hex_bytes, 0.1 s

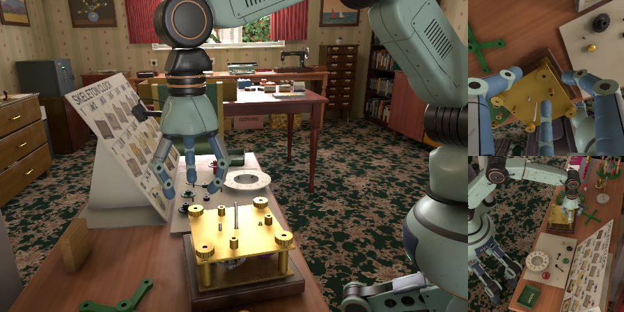R -74 225 509, 0 100 0, 75 0 66, 57, tips 0 -44 147, 28 16 147, -29 17 147. Base. Camera 360, -1 33 94, 100 2 0

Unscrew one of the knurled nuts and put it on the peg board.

7F57FC80D7F37F8836B21800832801800800800800800800800800800
